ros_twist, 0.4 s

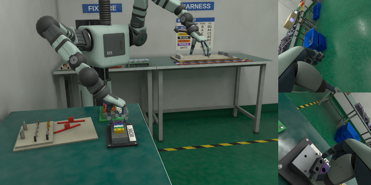R 553 -306 47, 0 0 -100, 57 82 0, 27, tips 12 12 105, 13 66 106, 5 37 62, -8 34 55. L 481 289 236, 0 0 -100, -100 0 0, 81, tips 13 10 103, 18 -89 104, 3 -89 105, -11 -90 102. Base. Camera 1299 -836 416, -73 63 -27, 66 75 -3

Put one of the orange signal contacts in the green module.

right_twist: {linear: {x: -0.045, y: -0.053, z: 0.040}, angular: {x: 0.01, y: 0.00, z: -0.09}}
right_gripper: {position: 0.025}
right_thumb: {thumb_x: 0.000, thumb_y: 0.006, thumb_z: 0.000}
right_index: {index_x: 0.000, index_y: -0.009, index_z: 0.000}
right_middle: {middle_x: 0.000, middle_y: 0.000, middle_z: 0.000}
right_ring: {ring_x: 0.000, ring_y: 0.000, ring_z: 0.000}
left_twist: {linear: {x: 0.001, y: 0.001, z: -0.001}, angular: {x: 0.00, y: 0.00, z: 0.00}}
left_gripper: {position: 0.081}
left_thumb: {thumb_x: 0.000, thumb_y: 0.000, thumb_z: 0.000}
left_index: {index_x: 0.000, index_y: 0.000, index_z: 0.000}
left_middle: {middle_x: 0.000, middle_y: 0.000, middle_z: 0.000}
left_ring: {ring_x: 0.000, ring_y: 0.000, ring_z: 0.000}
cmd_vel: {linear: {x: 0.000, y: 0.000}, angular: {z: 0.000}}
